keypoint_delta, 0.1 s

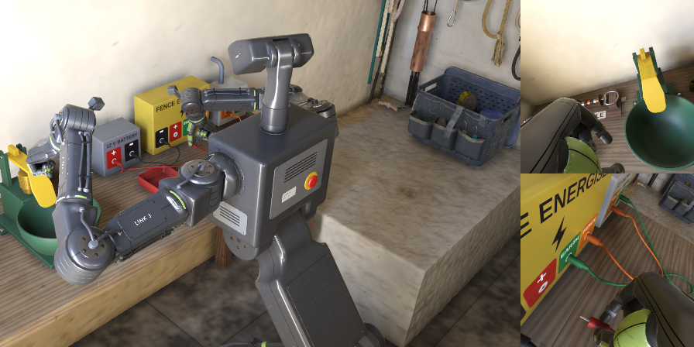R -137 1119 1874, -27 96 1, 63 17 76, 0, tips 16 37 124, 16 57 125, 7 45 63, -10 43 56, -22 42 51. L -405 860 1253, 7 98 16, 94 -1 -35, 15, tips 15 -26 124, 15 -68 125, 6 -44 74, -10 -40 66, -21 -39 59. Base. Camera 1181, 4 55 84, 100 -8 0

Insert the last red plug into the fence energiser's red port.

R496506512498500504499500503t503522491i503480492m500500500r500500500l500500500 L500500500504500498496500501t500500500i500499500m500500500r500500501l500500500 B500500500
